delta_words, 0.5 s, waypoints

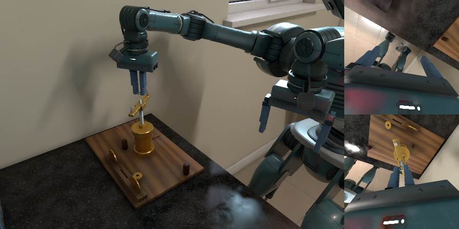R -103 328 677, -1 100 0, -95 -1 31, 14. L 267 338 451, 0 100 0, -79 0 61, 110. Base. Camera 586, 0 52 85, 100 1 0

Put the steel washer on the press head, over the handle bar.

R left 1 down 7 away 1 tipaway 0 close 14 L right 0 tipaway 0 B500500500
